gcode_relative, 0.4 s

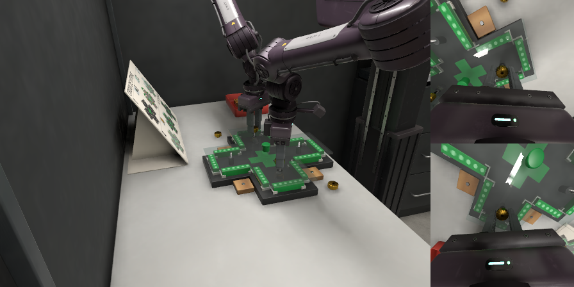R 286 -183 80, 0 0 -100, 93 38 0, 26. L 327 33 80, 0 0 -100, 63 78 0, 26. Base. Camera 747 624 511, -32 -82 -46, -92 39 -6

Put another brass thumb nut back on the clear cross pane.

T1 G91 G1 X-0.6 Y0.2 Z-9.2 A0.0 B0.1 C-2.0 S13.8
T2 G91 G1 X0.5 Y0.2 Z-9.1 A0.1 B0.2 C-1.6 S14.1
